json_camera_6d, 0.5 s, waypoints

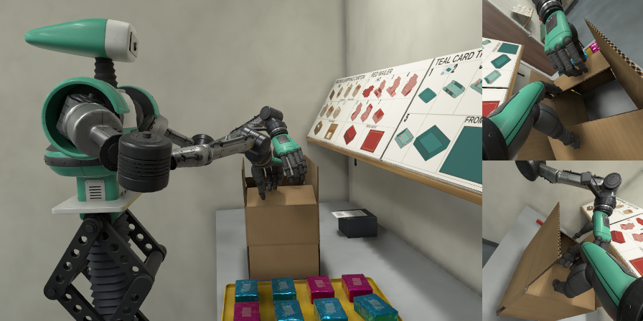R 67 87 1157, 14 91 39, 21 -41 89, 34, tips 15 23 124, 21 72 125, 4 72 126, -12 72 121, -27 73 110. L 145 53 1259, 20 97 15, -19 -11 98, 96, tips 15 12 123, 21 -106 124, 4 -106 126, -12 -107 122, -28 -105 102. Base. Camera 503, -6 -99 -14
{"right": {"position": [0.067, 0.087, 1.157], "rotation": [-0.968, 0.041, 0.246, 0.208, -0.408, 0.889], "gripper": 0.034, "thumb": [0.015, 0.023, 0.124], "index": [0.021, 0.072, 0.125], "middle": [0.004, 0.072, 0.126], "ring": [-0.012, 0.072, 0.121], "little": [-0.027, 0.073, 0.110]}, "left": {"position": [0.145, 0.053, 1.259], "rotation": [-0.962, 0.219, -0.163, -0.190, -0.108, 0.976], "gripper": 0.096, "thumb": [0.015, 0.012, 0.123], "index": [0.021, -0.106, 0.124], "middle": [0.004, -0.106, 0.126], "ring": [-0.012, -0.107, 0.122], "little": [-0.028, -0.105, 0.102]}, "base": [0.000, 0.000, 0.000]}

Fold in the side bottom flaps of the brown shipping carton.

{"right": {"position": [0.068, 0.105, 1.164], "rotation": [-0.967, 0.053, 0.248, 0.213, -0.360, 0.908], "gripper": 0.034, "thumb": [0.016, 0.023, 0.124], "index": [0.021, 0.072, 0.126], "middle": [0.004, 0.071, 0.126], "ring": [-0.012, 0.072, 0.121], "little": [-0.027, 0.073, 0.110]}, "left": {"position": [0.145, 0.079, 1.250], "rotation": [-0.962, 0.218, -0.164, -0.190, -0.107, 0.976], "gripper": 0.096, "thumb": [0.016, 0.012, 0.123], "index": [0.021, -0.106, 0.124], "middle": [0.004, -0.107, 0.126], "ring": [-0.013, -0.107, 0.122], "little": [-0.028, -0.105, 0.102]}, "base": [0.000, 0.000, 0.000]}
